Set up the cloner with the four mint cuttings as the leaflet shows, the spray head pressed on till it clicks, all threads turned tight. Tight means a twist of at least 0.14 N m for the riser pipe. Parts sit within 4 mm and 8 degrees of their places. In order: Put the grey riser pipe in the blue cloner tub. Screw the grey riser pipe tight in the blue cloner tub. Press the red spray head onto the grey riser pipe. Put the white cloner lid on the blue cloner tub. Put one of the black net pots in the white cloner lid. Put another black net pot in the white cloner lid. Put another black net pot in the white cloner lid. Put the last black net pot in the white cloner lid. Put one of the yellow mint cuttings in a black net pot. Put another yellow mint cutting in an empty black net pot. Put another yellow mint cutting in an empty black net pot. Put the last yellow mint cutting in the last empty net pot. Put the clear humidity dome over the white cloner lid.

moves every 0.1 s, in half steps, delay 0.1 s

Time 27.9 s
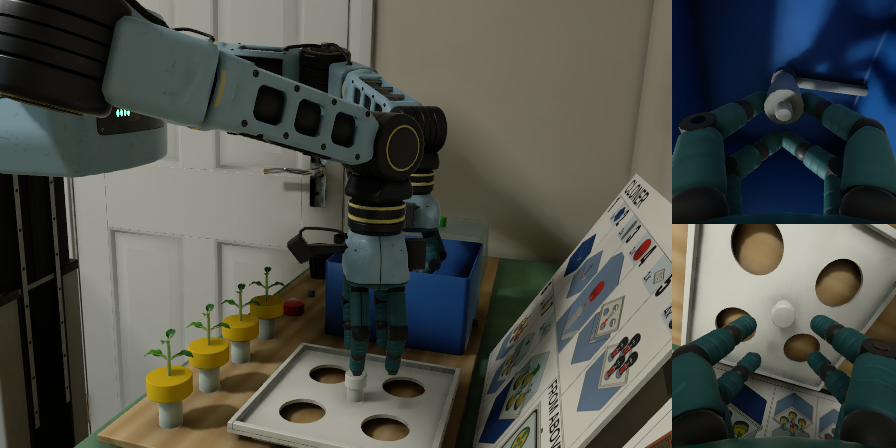C512 R515569403500600500491500600043t519470631i519529631m481529631r481471631e452493364 L531569464500600501596500471022t518519630i519481631m481493626r481504626e497494530

L479502518498660501500t500482493i500527488m500512494r500488493
L483502523500660500500r500489494
L488502525500660500500t500483494i500526489m500511495
L492502526500658500500
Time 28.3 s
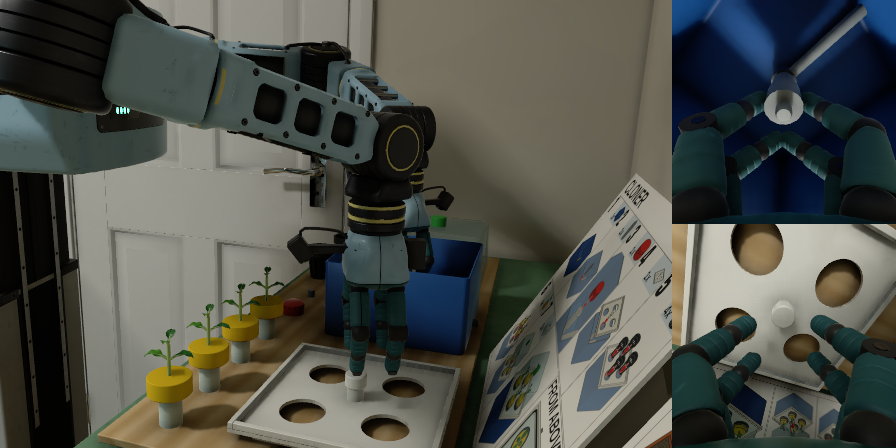C512 R515569403500600500491500600043t519470631i519529631m481529631r481471631e453493364 L528569467500600500538500408022t518519630i519481631m481493627r481504626e497494534

L498504526500658500500
L505502526501658502500
L508502525501658502500t500484494i500526489m500510495r500490495
L514502521501658502500i500525489
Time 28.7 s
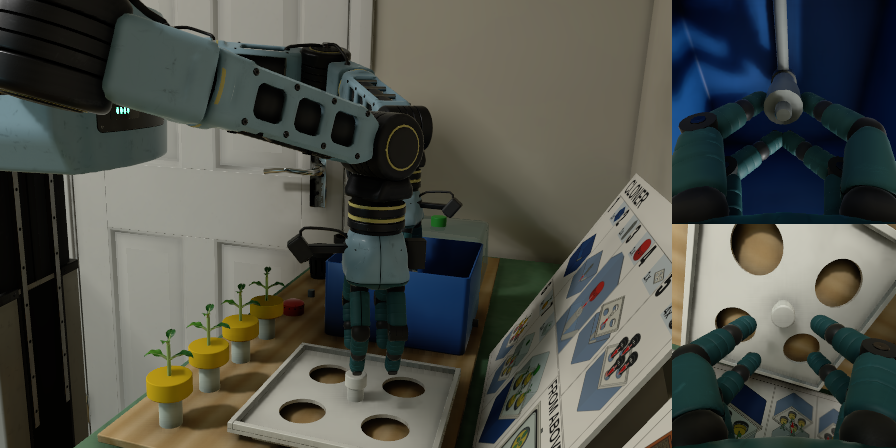C512 R515569403500600500491500600043t519470631i519529631m481529631r481471631e453493364 L528569471500600500453501412022t518519630i519480631m481493627r481504626e497494538

L519504517500658500500t500485495i500525490m500509496r500491496
L521504512500658500500i500524490
L523504507500660500500
L523504500500660500500e502502480
